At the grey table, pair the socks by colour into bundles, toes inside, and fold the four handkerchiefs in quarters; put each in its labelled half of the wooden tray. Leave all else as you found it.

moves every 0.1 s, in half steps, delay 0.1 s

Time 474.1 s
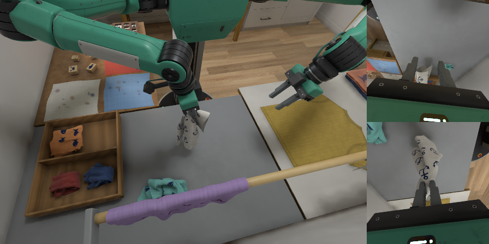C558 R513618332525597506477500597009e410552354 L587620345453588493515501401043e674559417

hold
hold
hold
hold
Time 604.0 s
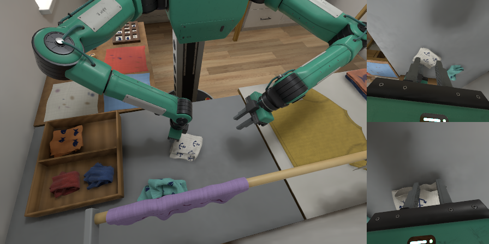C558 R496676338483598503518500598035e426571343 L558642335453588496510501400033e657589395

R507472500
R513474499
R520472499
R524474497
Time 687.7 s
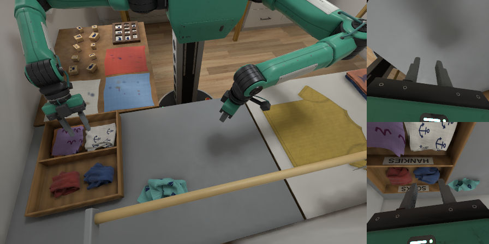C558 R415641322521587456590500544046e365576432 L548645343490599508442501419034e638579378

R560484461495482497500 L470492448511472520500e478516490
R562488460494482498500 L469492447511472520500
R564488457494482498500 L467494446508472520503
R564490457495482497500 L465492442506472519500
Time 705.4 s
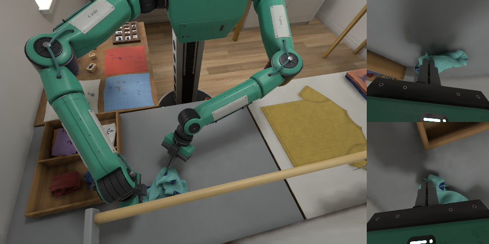C558 R469669273510599501491500600002e418578347 L493668299466581453581500441002e591600368

R502462511499506497500 L533462530501514498500
R507458515499506497500e489478505 L534460528501512498500
R511458520501508496500 L537460528503512499500e547472498
R516456523501510496500 L537458528503514499500
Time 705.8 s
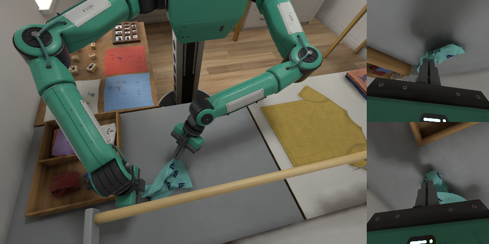C558 R470660276513599500496500600002e414573349 L501658306461582458574500433002e603595368

R519456525501510496500 L535458527501514498500
R522458528499508497500 L535460527502514497500
R523460530499506497500 L535460527502514497500
R522458532501504496500 L534462528501514498500
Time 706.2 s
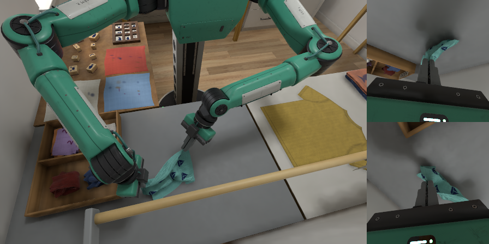C558 R474651281516599499503500600002e410569352 L509649312459584464566500425002e614588369

R522460532 L533462530501512498500
R521462534 L535462531501512498500
R522462535499498497500 L535464531501512498500
R524462539 L535464531502510501500
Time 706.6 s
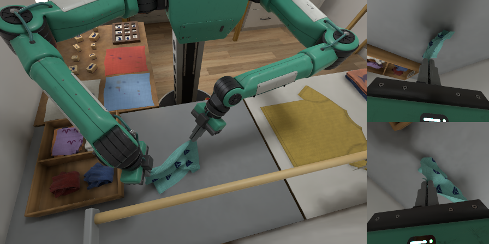C558 R478643288518598499504500600002e406565355 L516641318456584468559500419002e623583371

R525462541501496498500e492484509 L533464533502510501500
R524464543501496498500e495480507 L532466534501510498500
R525464544501496498500 L532466534499510497500
R526464547499494497500 L532466534501510498500e535476517
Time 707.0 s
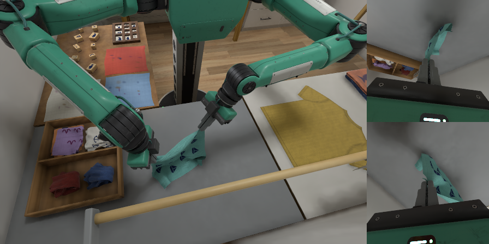C558 R483635296519598500502500600002e403561357 L522635325455585472553501415002e632578375

R526464547499494497500 L532466534501510498500
R526468547501496498500 L532468534501510498500
R526470547501496498500 L532472534501510498500
R525470549501494498500 L532472534500510500500
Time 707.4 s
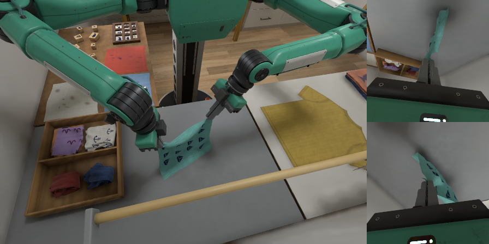C558 R488628306521598501498500600002e401558360 L529628332454585476547500412002e640573379

R525472549501494498500 L533472537500510500500
R525474549499496497500 L533474537501508498500
R525474549499494497500 L531476536501508498500
R525476549501494498500 L528478536500508500500
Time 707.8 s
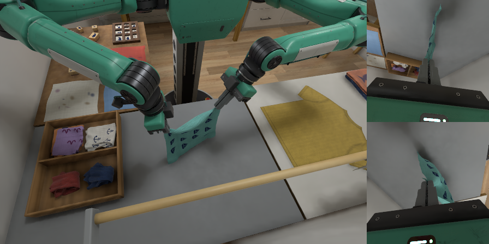C558 R493622318522597501494500600002e399556361 L537621341453586480540500408002e648571385

R525476549501494498500 L530478538500508500500
R524478550501494498500 L531478536501508498500
R524478553501494498500e506486499 L530478538501506498500
R524478553501492498500e506484499 L527478538501506498500
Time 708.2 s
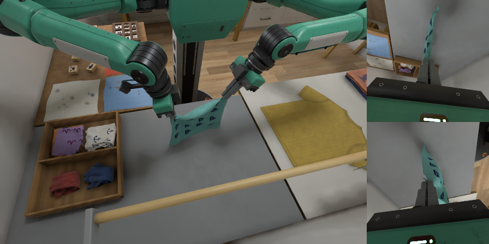C558 R498617329523597503489500599002e399555362 L543617349452586483534500406002e655569391

R524480553501492498500 L528480536500506500500e525484527
R523482552499492497500 L530482538500506500500e530490530
R524482553499494497500 L529484539501506498500e528496529
R523484555501494498500 L528486541501506498500
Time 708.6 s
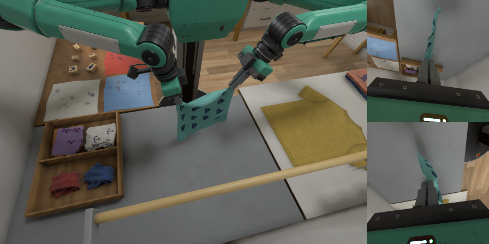C558 R503613340525597504483500599002e399551363 L549612357452586485530500405002e661566397

R521486554501494498500 L526488540500506500500
R521488554500494500500 L526488540500506500500
R520492555500494500500 L525490541500506500500
R519492557 L524492543500504500500
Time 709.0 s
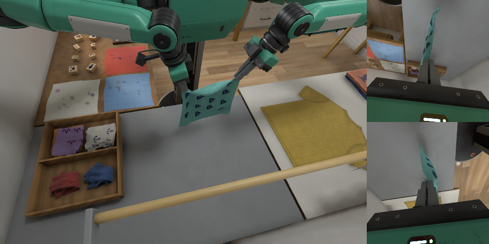C558 R507610352525597505479500598002e401550362 L554610366451586487526500403002e667565404

R515494552500496500500 L522496542500504500500
R509496533 L513498526
L503498509
R499500502
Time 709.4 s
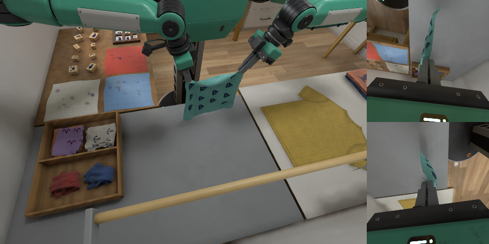C558 R510609361525597506476500597002e403548360 L558609372451586488524500403002e672566411

hold
hold
hold
hold
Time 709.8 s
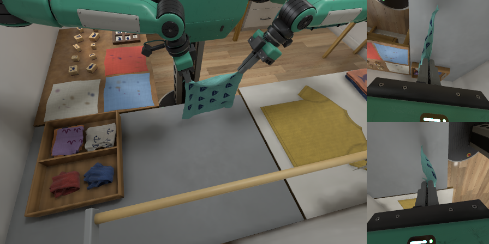C558 R510610361525597506476500597002e403548360 L558609372451586488524500403002e671566411

L499500502
hold
hold
hold
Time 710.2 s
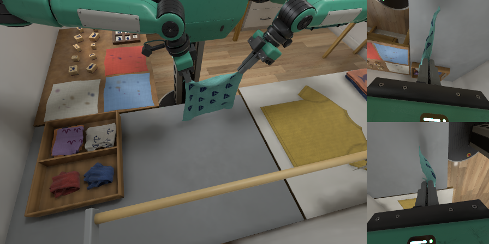C558 R510610361525597506476500597002e403548360 L558609372451586488524500403002e671566411

R499498504
Re502494501
hold
hold
